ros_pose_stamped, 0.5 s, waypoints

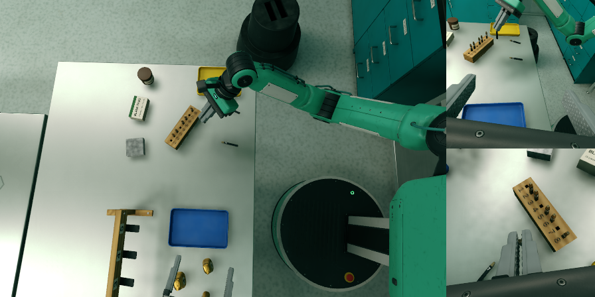R 659 -308 944, 48 41 -78, 65 -76 0, 5. L 586 94 1101, -6 -89 -45, -99 9 -5, 110. Camera 548 -41 1770, 5 -21 -98, -99 -13 -2
right_pose: {position: {x: 0.6592, y: -0.3085, z: 0.9440}, orientation: {x: -0.884, y: -0.327, z: -0.313, w: 0.118}}
right_gripper: {position: 0.0049}
left_pose: {position: {x: 0.5861, y: 0.0940, z: 1.1005}, orientation: {x: 0.565, y: -0.637, z: 0.368, w: 0.373}}
left_gripper: {position: 0.1100}

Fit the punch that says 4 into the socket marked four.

right_pose: {position: {x: 0.7338, y: -0.2936, z: 0.9590}, orientation: {x: -0.813, y: -0.472, z: -0.290, w: 0.177}}
right_gripper: {position: 0.0000}
left_pose: {position: {x: 0.5866, y: 0.0939, z: 1.1003}, orientation: {x: 0.565, y: -0.637, z: 0.368, w: 0.373}}
